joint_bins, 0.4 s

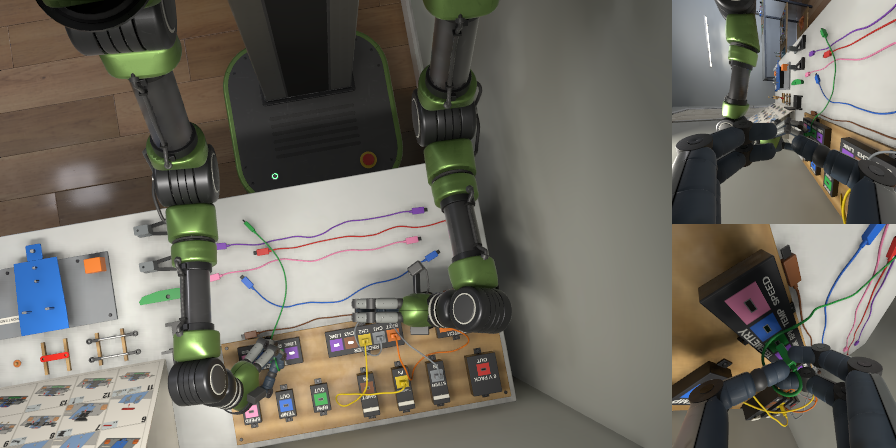R joints 5 20 82 20 -81 -153, 596 -149 48, -24 60 -77, -87 22 45, 0, tips 0 -4 126, 12 12 133, -12 -2 126. L joints -3 15 94 37 -107 -86, 525 3 155, -15 -96 -25, 9 24 -97, 14, tips 0 16 130, 12 -15 130, -12 -15 131. Torso joints 635. Base. Camera 461 -21 1401, -7 2 -100, 17 98 0

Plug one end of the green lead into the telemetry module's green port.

128 129 125 129 129 124 0 128 128 128 128 128 128 128 128 128 128 128 128 128 128 128 29 128 128 128 128 128 128 128 128 128 128 128 128 128
